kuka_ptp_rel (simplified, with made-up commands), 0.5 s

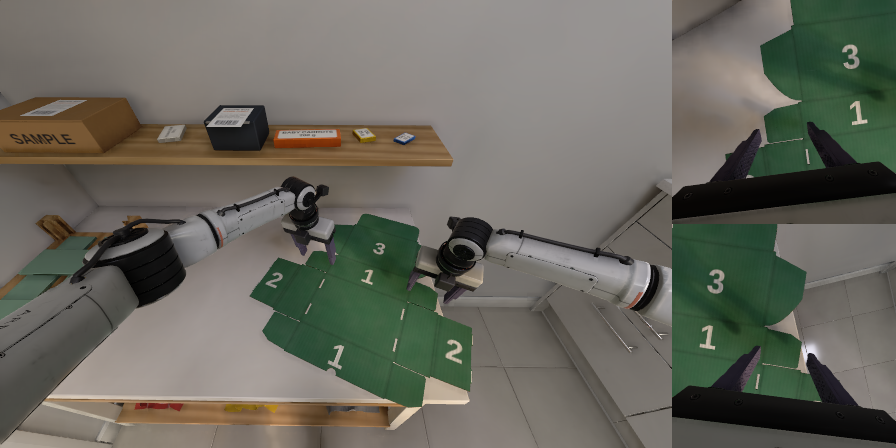R joints 63 47 -85 97 60 -72 76, 495 -243 801, 18 -2 -98, -38 -93 -5, 85. L joints 69 6 -82 44 72 -69 16, 617 55 800, 14 -11 -98, -39 -92 5, 85. Torso joints 403. Base. Head 0 44. Camera 152 0 1376, 72 0 -69, 0 -100 0

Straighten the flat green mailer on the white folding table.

R: PTP_REL {A1 -2.77, A2 -2.33, A3 -0.77, A4 -3.17, A5 -2.53, A6 2.58, A7 0.99}
L: PTP_REL {A1 -2.46, A2 -2.82, A3 0.08, A4 -5.61, A5 -0.69, A6 3.01, A7 -2.99}
